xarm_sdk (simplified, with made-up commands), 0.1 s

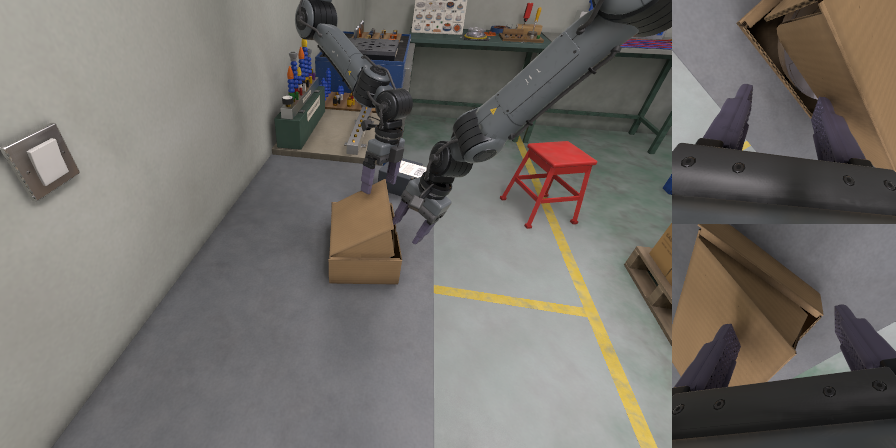R 199 53 155, 13 -2 -99, -99 6 -14, 94. L 272 198 120, 12 -28 -95, -10 -96 27, 60. Base. Camera 892 526 671, -58 -53 -62, -67 74 0
right.set_servo_cartesian([199.1, 53.0, 154.7, -172.2, -0.4, -93.8])
right.set_gripper_position(850)
left.set_servo_cartesian([271.8, 197.7, 120.4, 164.2, -7.9, -3.6])
left.set_gripper_position(540)
base.move(0.0, 0.0, 0.0)

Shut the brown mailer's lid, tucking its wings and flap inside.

right.set_servo_cartesian([196.4, 56.7, 148.1, -172.2, -0.3, -93.8])
left.set_servo_cartesian([272.2, 198.7, 113.8, 164.3, -8.1, -3.4])
base.move(0.1, 0.1, 0.0)
